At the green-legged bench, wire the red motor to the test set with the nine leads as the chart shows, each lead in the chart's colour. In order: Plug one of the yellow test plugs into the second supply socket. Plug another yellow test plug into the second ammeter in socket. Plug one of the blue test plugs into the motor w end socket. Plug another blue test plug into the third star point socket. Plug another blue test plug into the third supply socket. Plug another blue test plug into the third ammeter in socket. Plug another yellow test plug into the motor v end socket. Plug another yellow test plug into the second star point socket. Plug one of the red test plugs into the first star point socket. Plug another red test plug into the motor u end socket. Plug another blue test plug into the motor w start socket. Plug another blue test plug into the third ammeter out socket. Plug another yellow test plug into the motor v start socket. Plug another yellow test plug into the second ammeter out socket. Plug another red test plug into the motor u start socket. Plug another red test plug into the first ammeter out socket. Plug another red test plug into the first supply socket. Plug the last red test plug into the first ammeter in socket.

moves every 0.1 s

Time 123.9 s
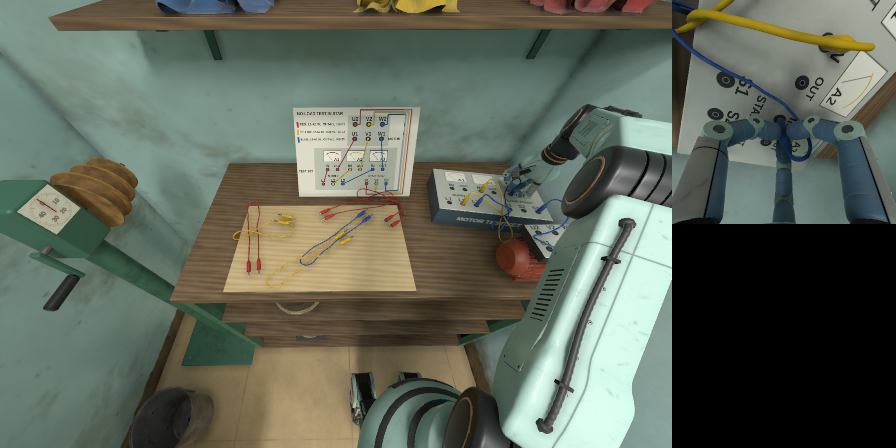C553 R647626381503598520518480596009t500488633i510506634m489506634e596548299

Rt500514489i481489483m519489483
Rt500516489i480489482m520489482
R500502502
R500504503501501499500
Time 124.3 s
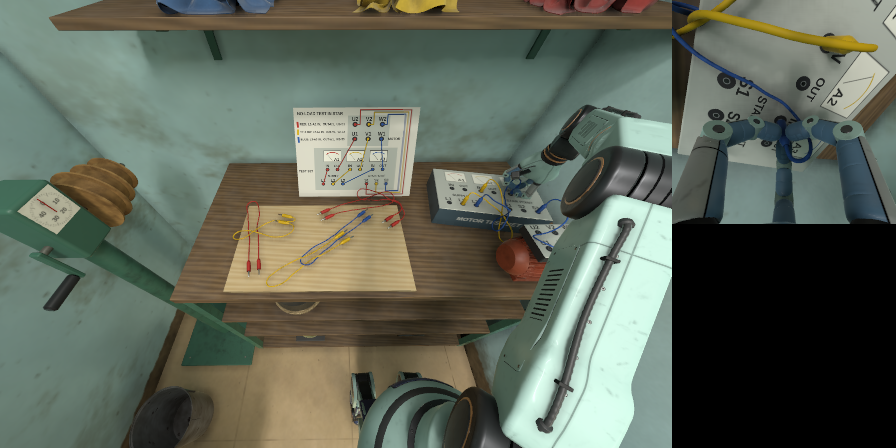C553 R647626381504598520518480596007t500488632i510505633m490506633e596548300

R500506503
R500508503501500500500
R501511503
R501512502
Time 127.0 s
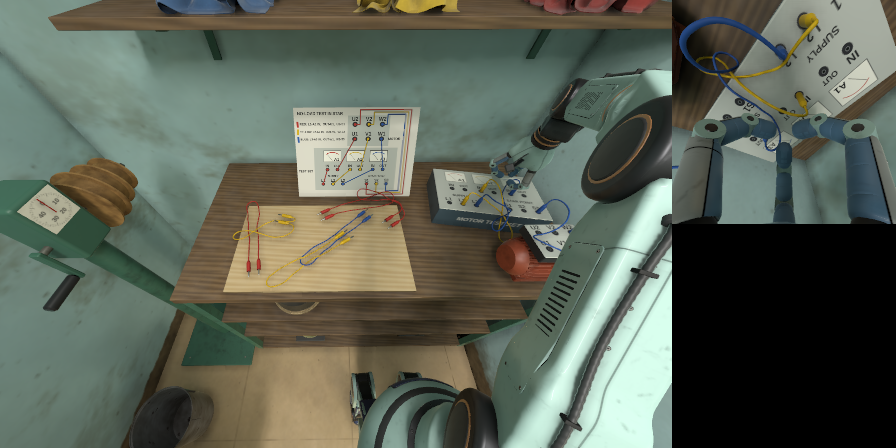C553 R626609376507598520490481598020t500482632i516509632m485509633e580528290

R439484497496475494500
R438487498496474494500
R438490497496473494500
R437492496496472494500
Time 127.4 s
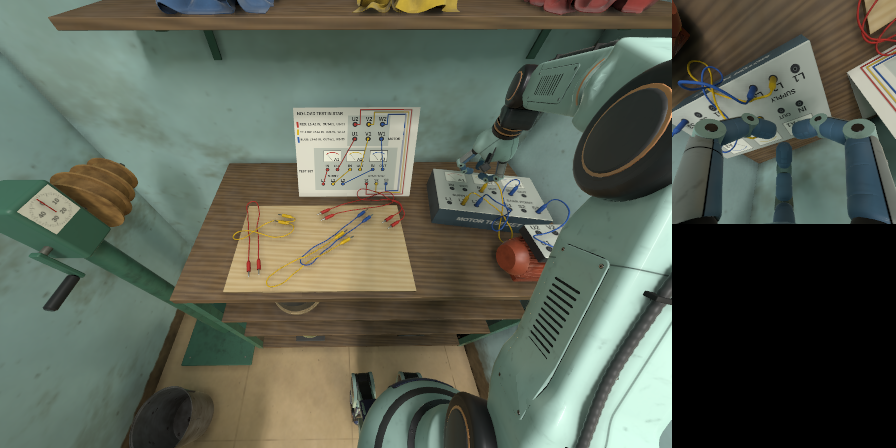C553 R602604375510598518456488589020t500482632i515509632m485509633e567519284

R437494493495471493500
R438497491495470493500
R439501489496471494500
R439504487497471493500
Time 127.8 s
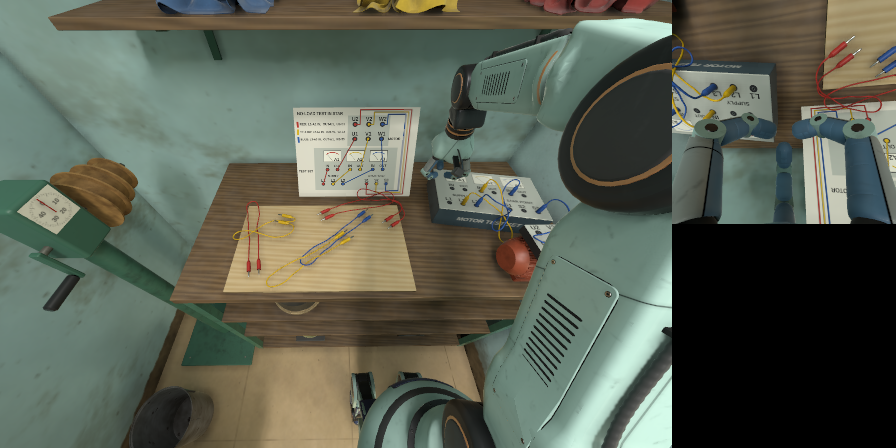C553 R575602372513598517421500561020t500482632i515509632m485509633e556514278

R440508485497471492500
R441511484497470492500
R442515482497471491500
R442517481497472490500
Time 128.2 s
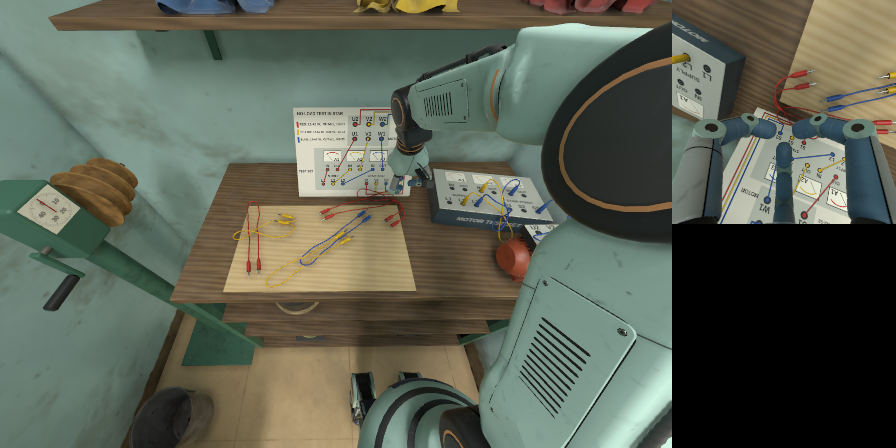C553 R545607364518596520402515515020t500482632i515509632m485509633e548511273

R443520480497473489500
R445523479498474488500
R445526478498475488500
R447527479497477488500
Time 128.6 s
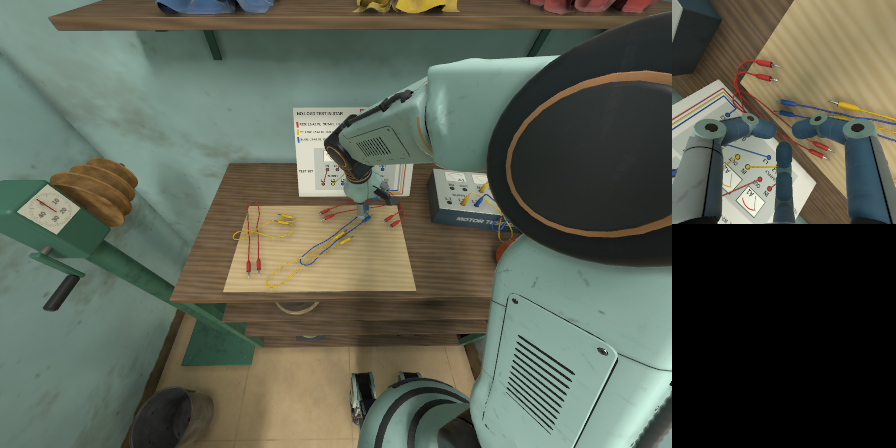C553 R521617355527593526409534475020t500482632i515509632m485509633e538513273

R450530480497479487500
R453533481498481488500
R460534484498485490500
R470532488498489492500
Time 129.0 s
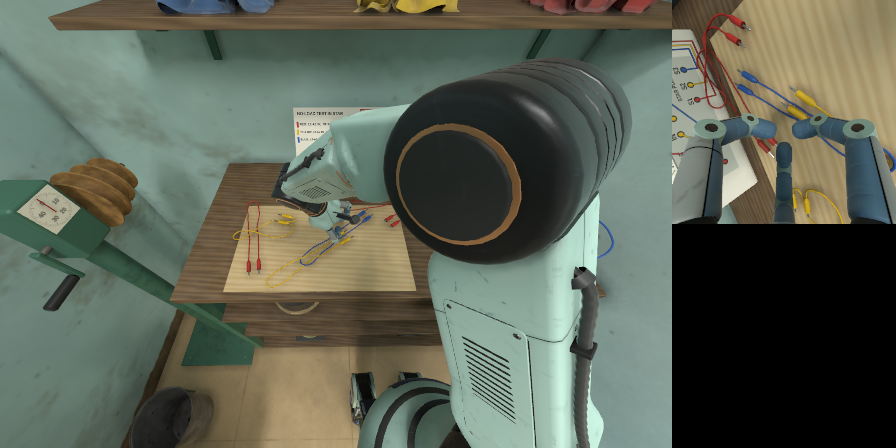C553 R501630347536588531428548450020t500482632i515509632m485509633e524520278

R482528493499492495500
R492523497499495497500
R498513499
hold
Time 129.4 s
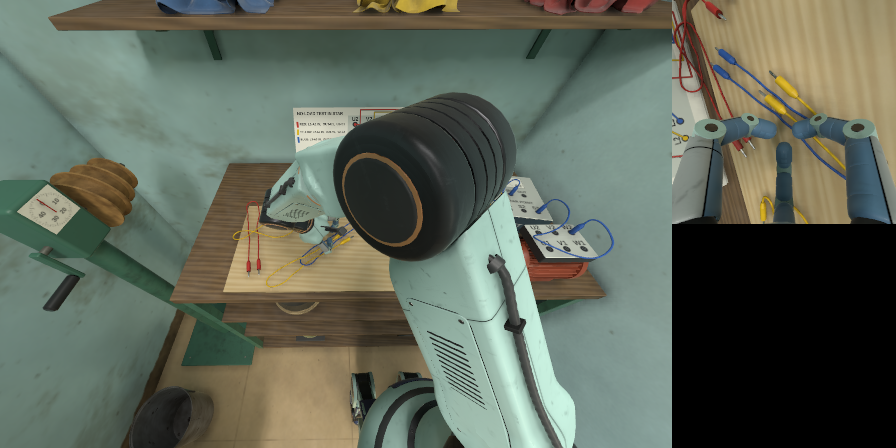C553 R496640345539586533435551444020t500482632i515509632m485509633e517525281

hold
hold
R502502501
R503503502
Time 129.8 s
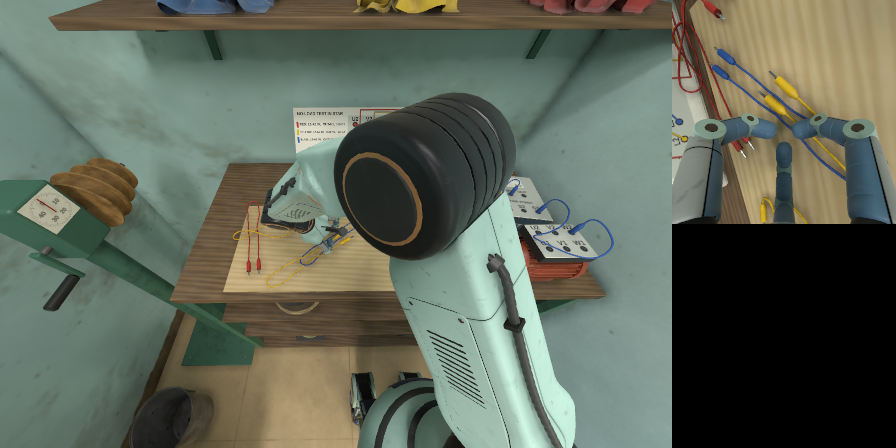C553 R496640345539586533435551444020t500482632i515509632m485509633e517525281

R504504502
R504504501
R504504501501501500500
R504503502
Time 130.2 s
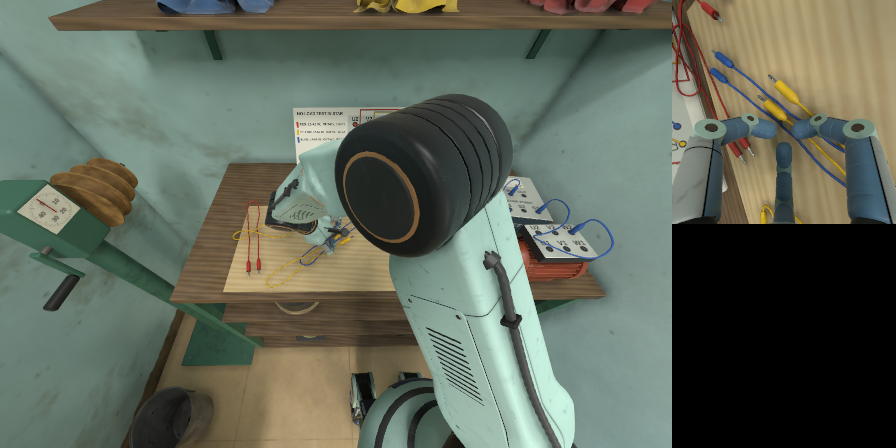C553 R498642346539586533434551444020t500482632i515509632m485509633e517526282

R504503502
R504504502
R503504502
R503504502
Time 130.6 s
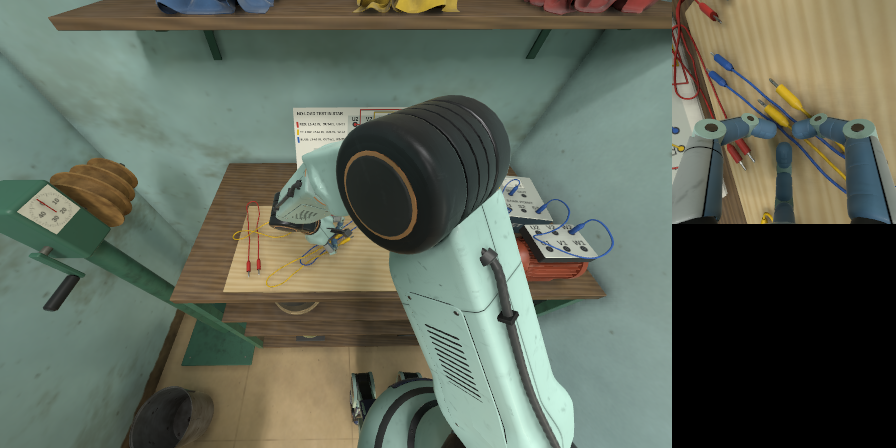C553 R500644347539586533434551445020t500482632i515509632m485509633e517526283

R503504502500501500500
R503504501
R503505501
R502506501
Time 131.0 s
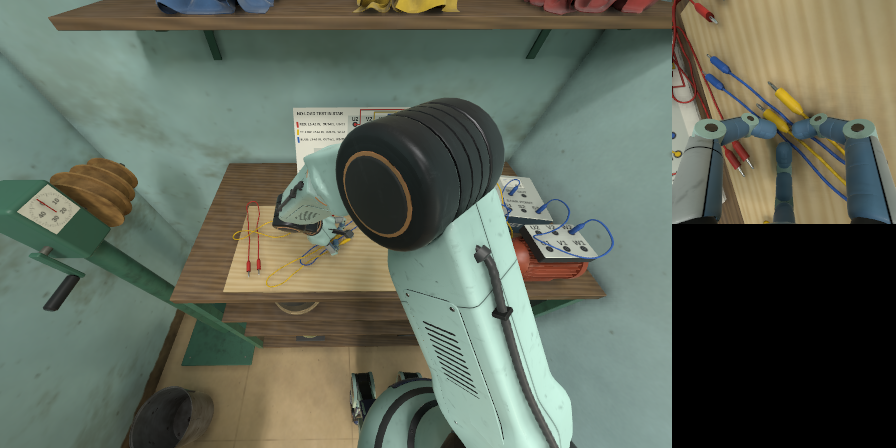C553 R501646347539586533434551445020t500482632i515509632m485509633e517527284

R501506501
R501505501
R500505501
R500500500i500499500
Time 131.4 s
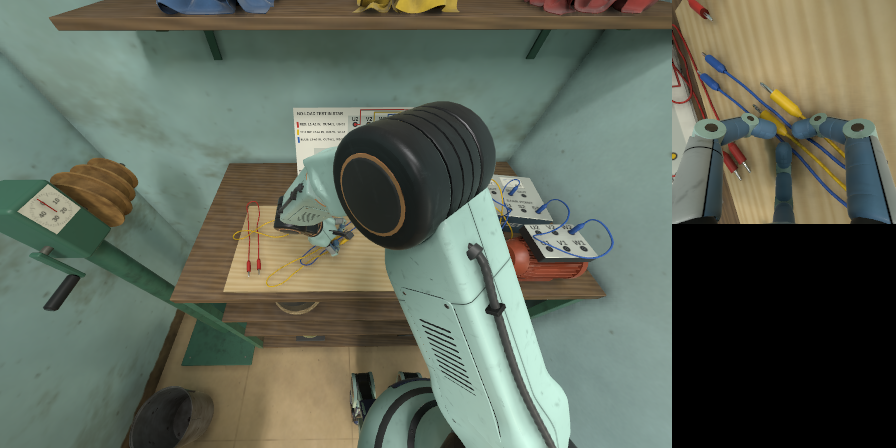C553 R501647347539586533434551445019t500482632i516509632m485508632e516528285

hold
Ri499500501
hold
hold
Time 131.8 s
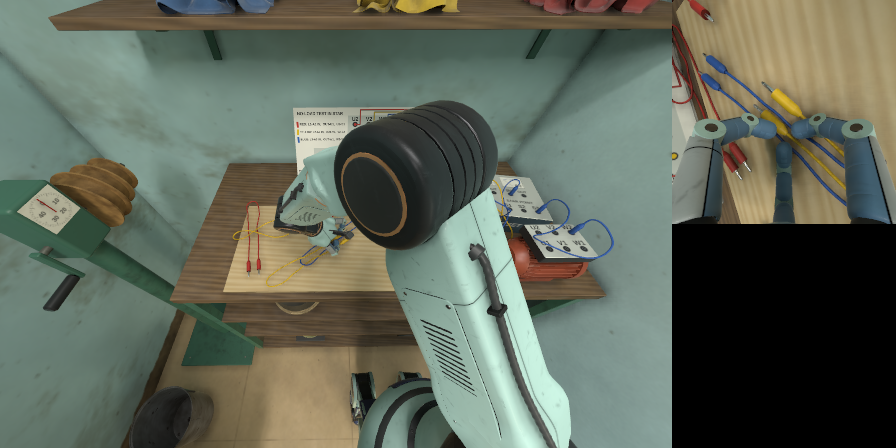C553 R501647347539586533434551445019t500482632i515509633m485509632e517528285

hold
R504499504
R508499507
R510500508
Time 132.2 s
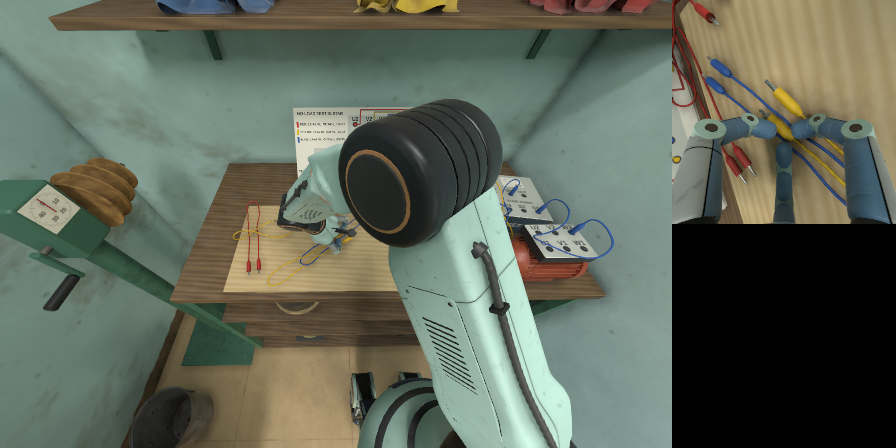C553 R503647349539586533434551445019t500482632i515509633m485509632e518528285

R509500507
R505501505
R501503502i501500500
hold
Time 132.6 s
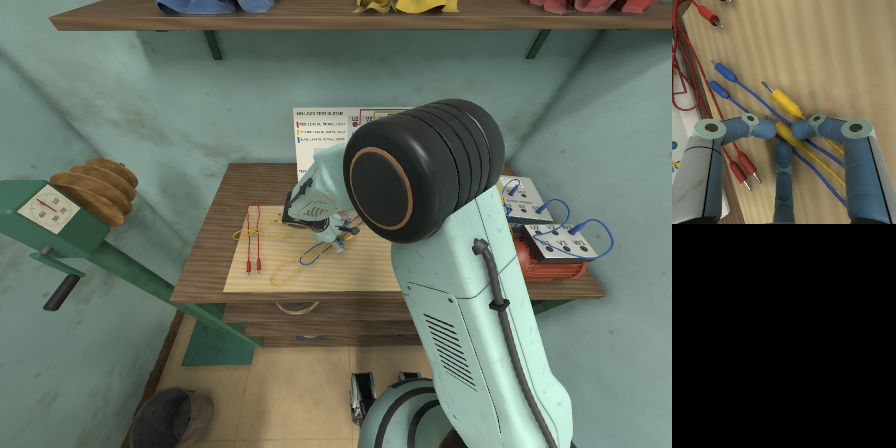C553 R505647351539586533434551445019t500482632i515508633m485508632e519528287

hold
hold
Rt500505500i496498500m504498501
R500502500500499499500
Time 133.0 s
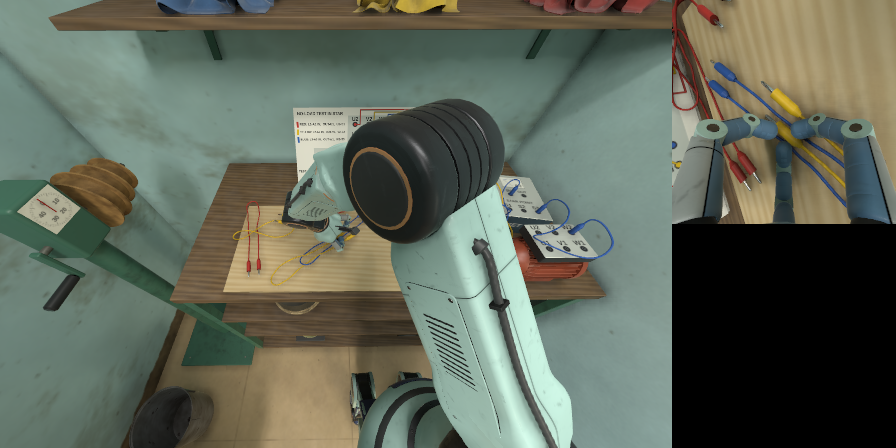C553 R505647351539586533434551445016t500485632i514508633m486508633e519528287

Rt500504500i496498500
Rt500504501i495498500m500501500
R502502500t500504501i495498500
Rt500500499i498499499m503499499
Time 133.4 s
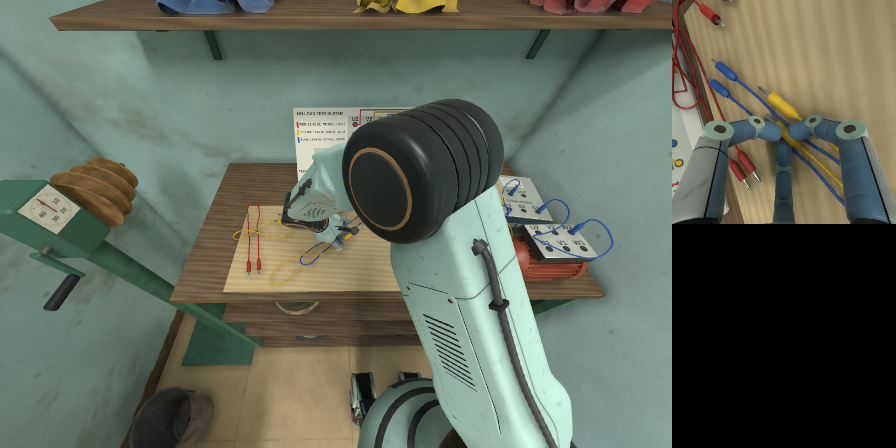C553 R505647351539586533435551445012t500489633i511507634m486508633e518528287

Rt500502498i495497496m507496497
Rt500503498i495496496m507496497
Ri494497495m508496496
Rt500503498i493497495
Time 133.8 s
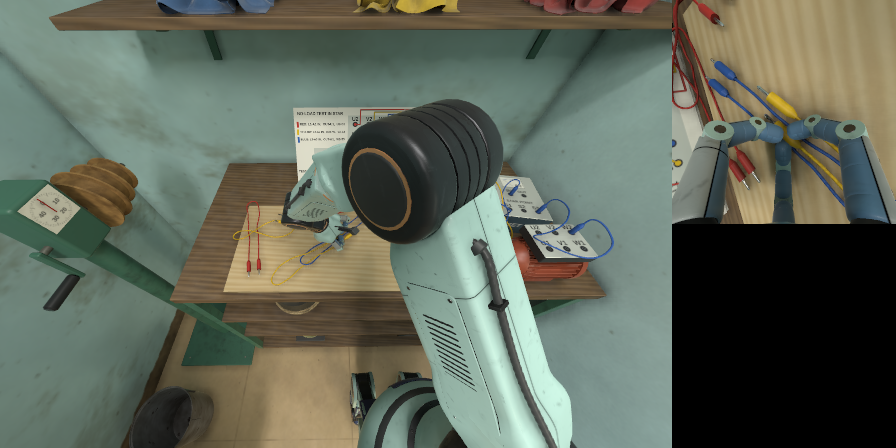C553 R505647351539586533435551445009t500490631i512506633m487506633e518528287

R502498501t500503499i492496495m509496495
R501493500t500503499i491496494
R501486500
R500481500t500501500i492498495m507498495
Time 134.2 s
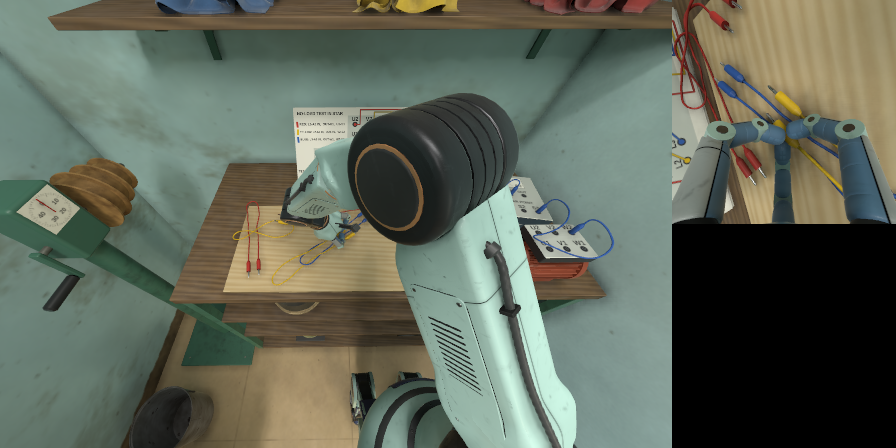C553 R505643351539586533435551445007t500493630i512505633m488505633e520527285

R500479500
R500480500
R500488500
hold
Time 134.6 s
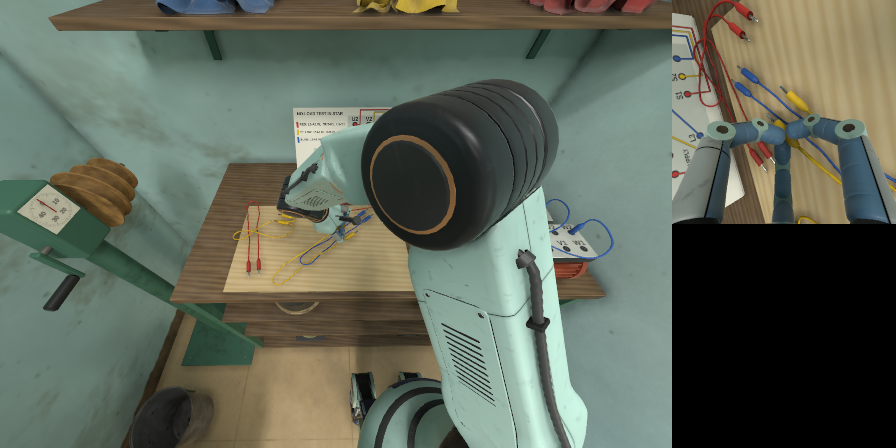C553 R505636351539586533435551445007t500493630i512505633m487505633e522523282

hold
R498494499
R495486497500501501500
R492478496500504504500
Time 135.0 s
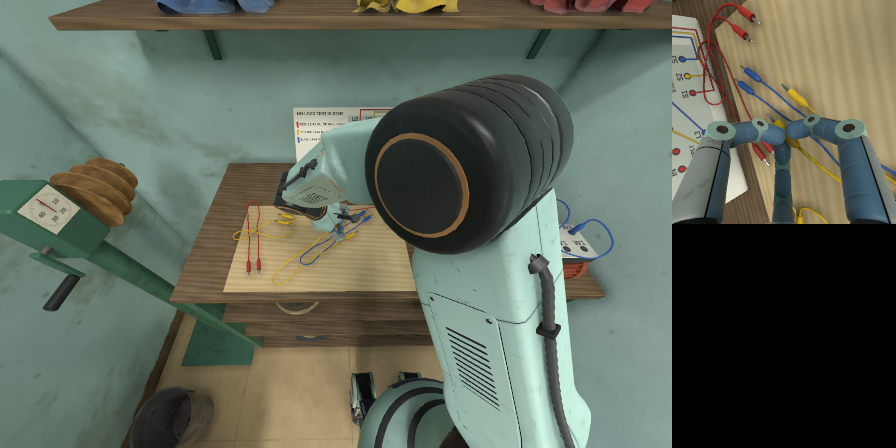C553 R504632350539586533433551445007t500493630i512505633m487505633e523522280

R489471496500507507500
R484463495500514512500
R479458494500519516500
R475456494499523518500t500501500i491497494m509497495
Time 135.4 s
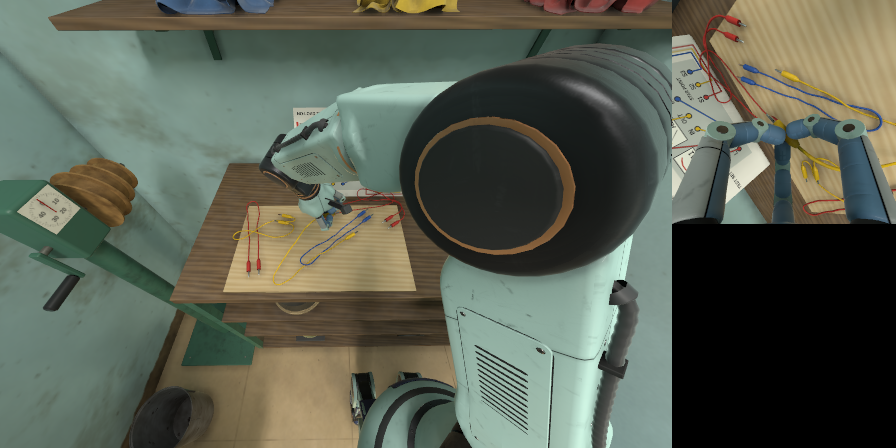C553 R495616347528593526414536464007t500493630i512505633m488505633e527516274

R473457494498526519500i490496493m510496494
R471460494497528518500t500502499
R468461494497530517500
R467463494496532516500
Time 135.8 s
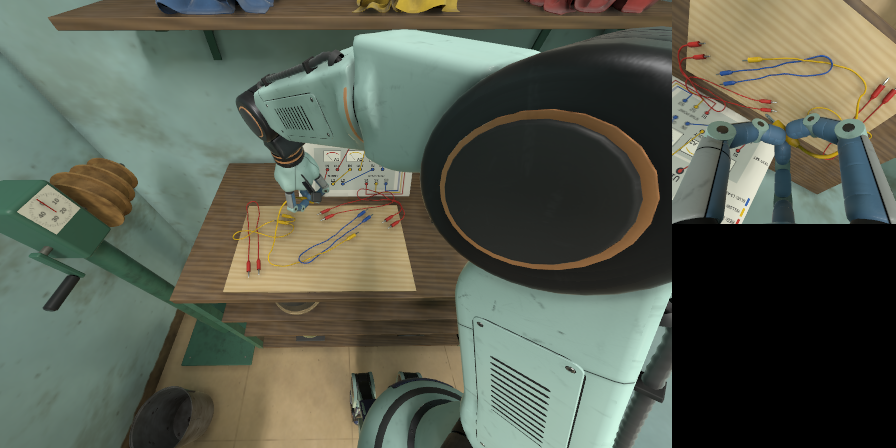C553 R483600345513598515401513498006t500493629i512504633m488505633e529514271

R466463494495534515500i489497493
R466464492494535514500t500501500
R466464491494536513500
R467464488493537511500
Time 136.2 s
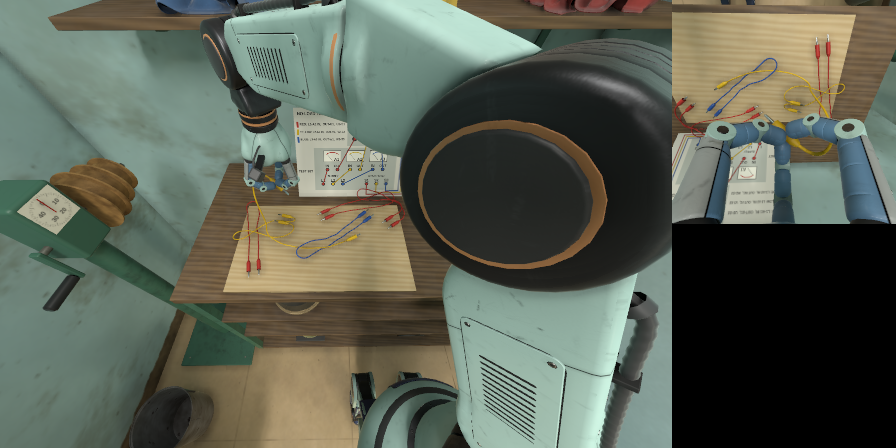C553 R466581340496600504417494556006t500494629i512504633m488505633e526515272

R468463486491538510500
R471464484490537509500
R472463482490537509500
R474463480488537509500
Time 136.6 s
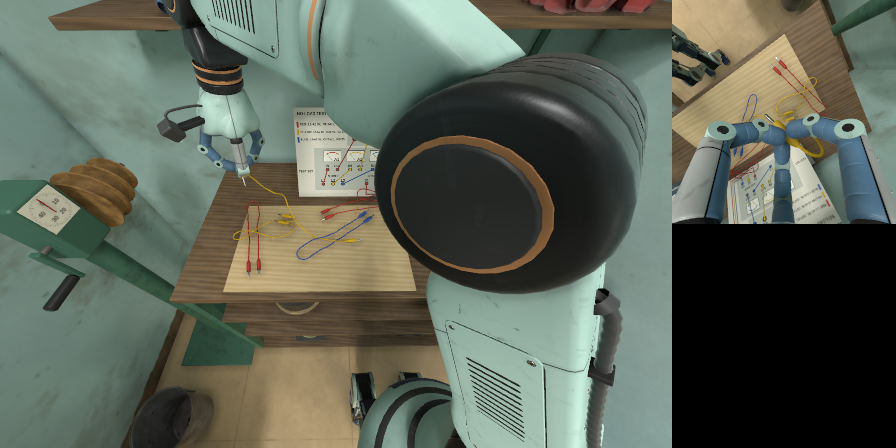C553 R453565332482598496462497592006t500494629i512504633m488505633e523517272

R476463477486536509500
R478464476485535508500
R478462474483535508500
R480463475481533509500t500500501m511497492
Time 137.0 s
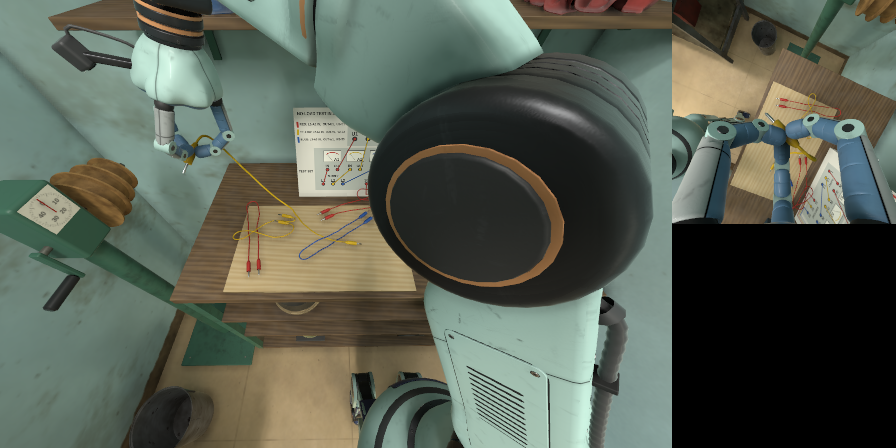C553 R442548321466593487513518597006t500494629i512504633m487504633e522516271

R481462476479531510500
R481459478477530510500
R482459480475527510500i489498492
R482458482474524510500
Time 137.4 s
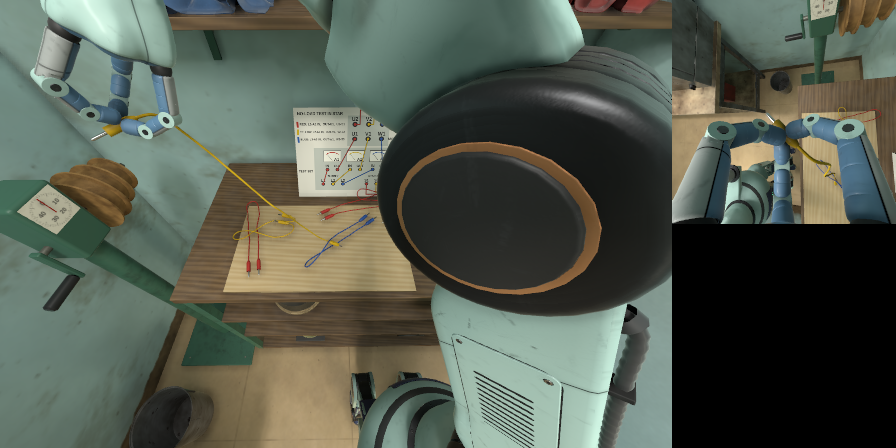C553 R434530311446580475546553571006t500494629i512504633m487505633e523515270

R482457483474522510500
R483458486475519509500
R484459489477515508500
R487466493481511507500
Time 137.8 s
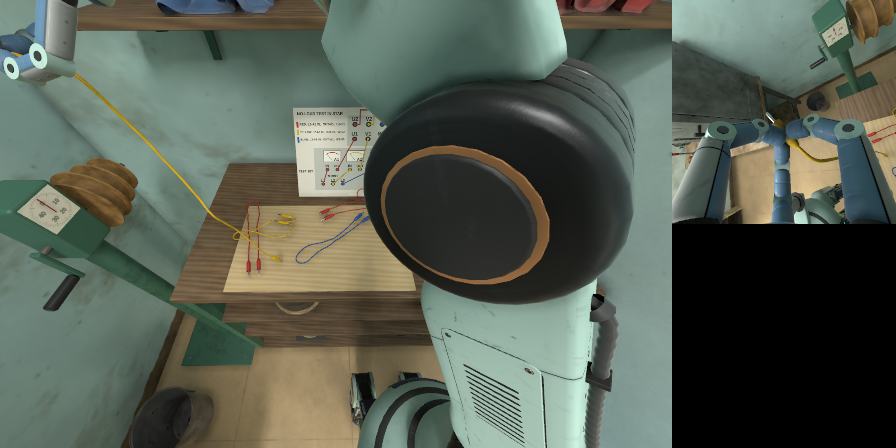C553 R426511305430563467553578535006t500494629i512504633m487505633e521517271

R489473496486508505500
R493482498492504503500
R495489499
R497495500t500499502i490498493m511499493
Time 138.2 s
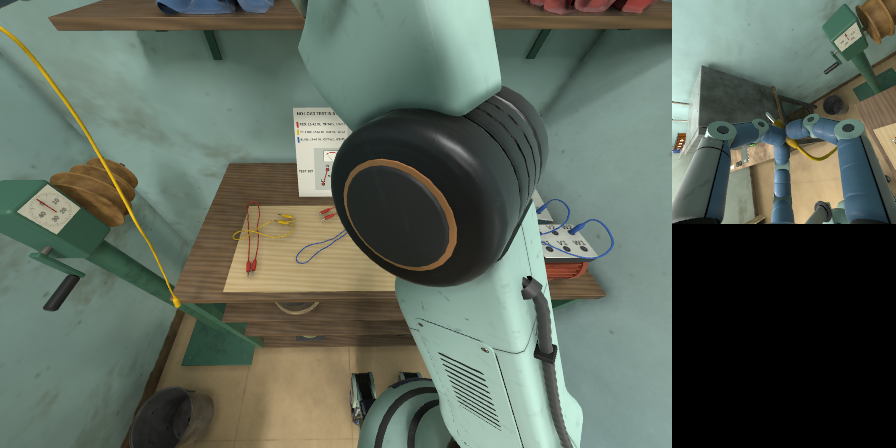C553 R423504304426557465552582524006t500494629i512504633m487505633e516521275

Rt500497503i491499494m509499494
hold
Rt500498502
R500500500
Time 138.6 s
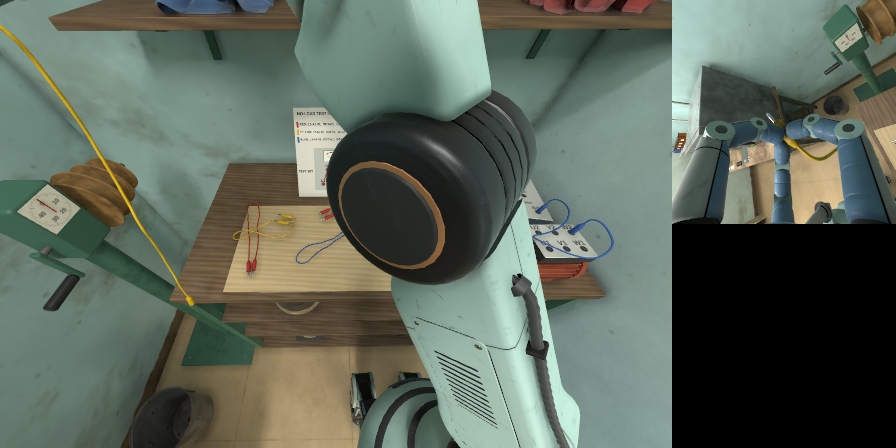C553 R423504304426557465551582524007t500491631i512505633m487505633e516522276

hold
hold
Rt500501500
Ri491499495
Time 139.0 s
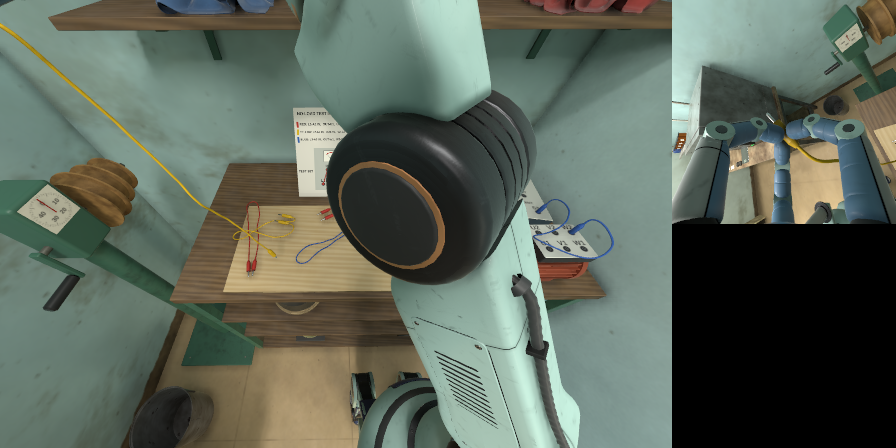C553 R423504304426557465551582524007t500491631i512505633m487505633e516522276

hold
hold
hold
hold
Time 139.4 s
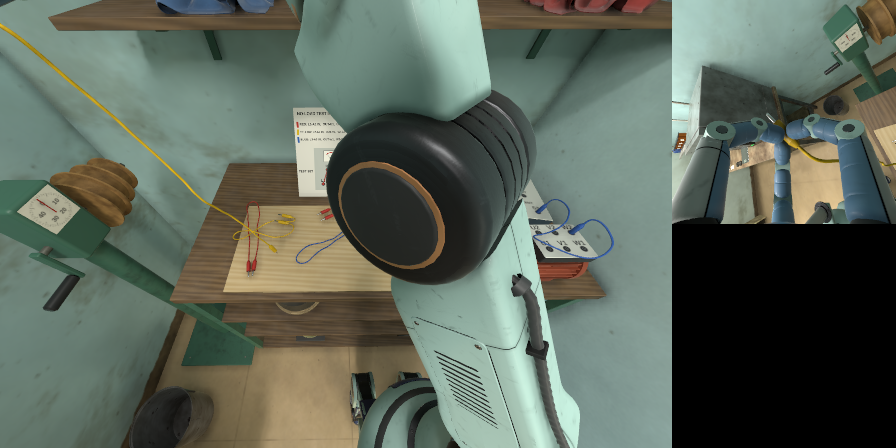C553 R423504304426557465551582524007t500492631i512505634m487505633e516522276

Ri492498495
hold
hold
hold
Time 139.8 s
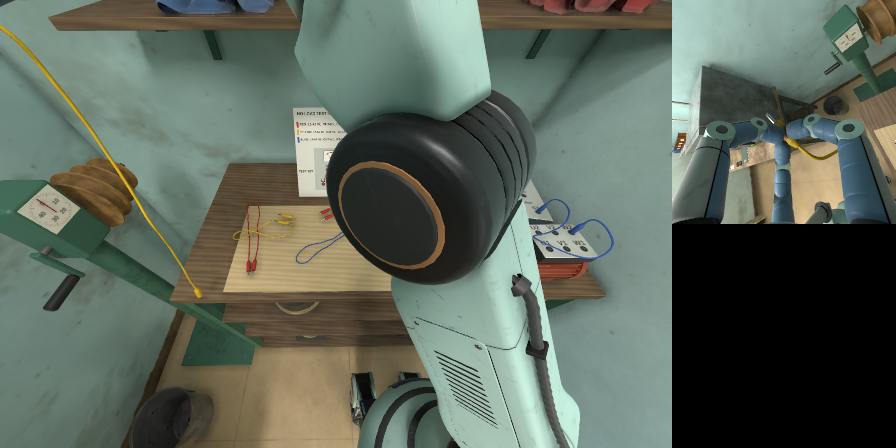C553 R423504304426557465551582524007t500492631i512505634m488505633e516522276

hold
hold
hold
Rt500501499
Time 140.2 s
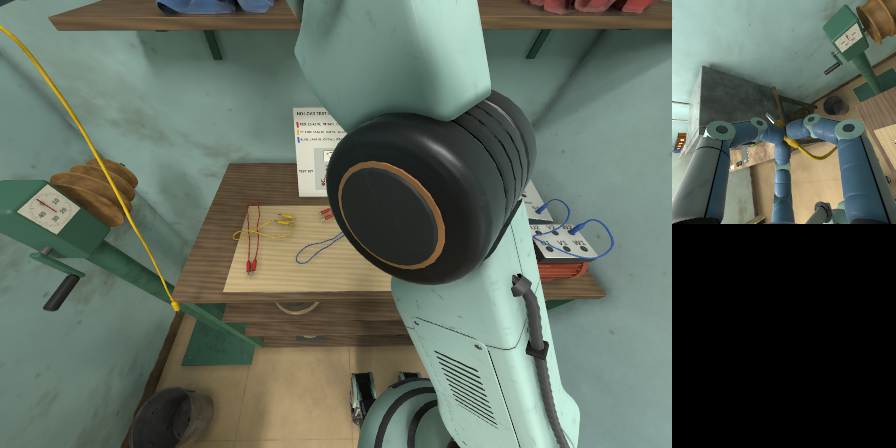C553 R423504304426557465551582524007t500492631i512505634m488505633e516522276

hold
hold
Rm508498495
hold
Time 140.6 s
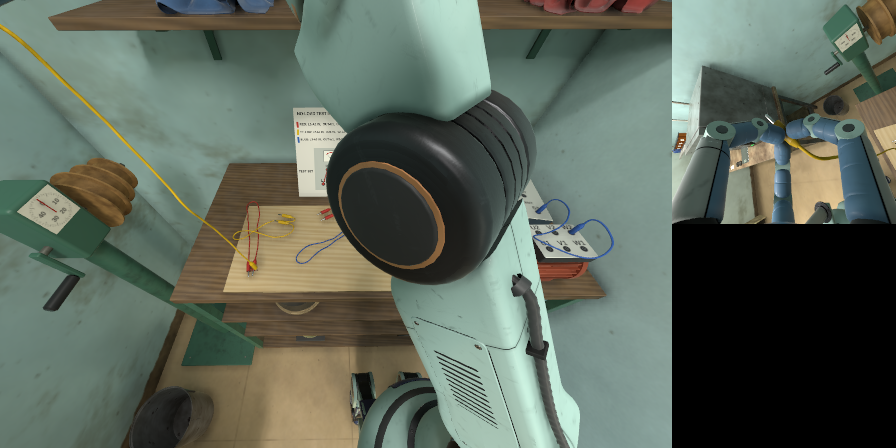C553 R423504304426557465551582524007t500492630i512505634m488505633e516522276

hold
hold
hold
hold
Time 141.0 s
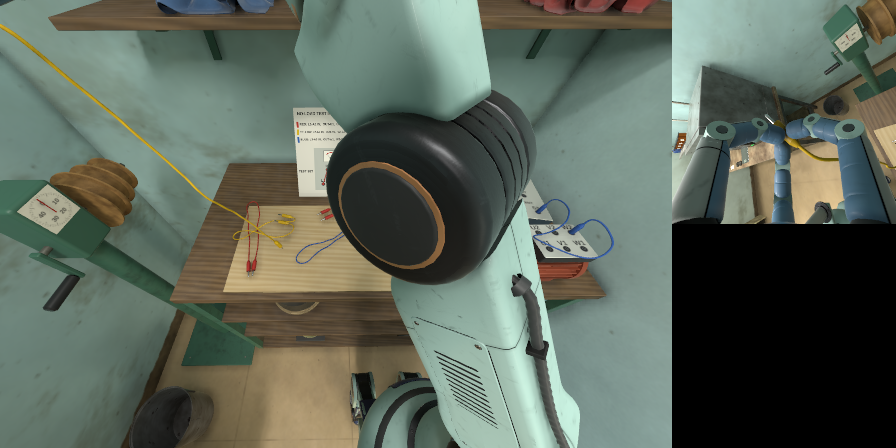C553 R423504304426557465551582524007t500492630i512505634m488505633e516522276

hold
hold
hold
hold
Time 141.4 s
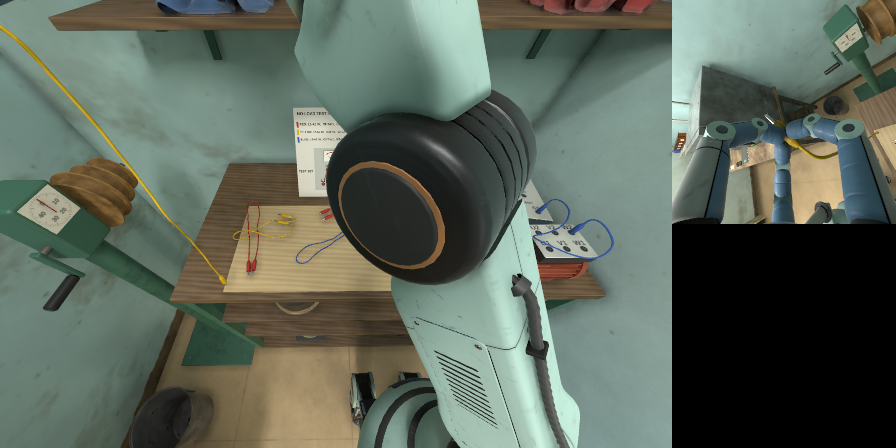C553 R423504304426557465551582524007t500492630i512505634m488505633e516522276

hold
hold
hold
hold
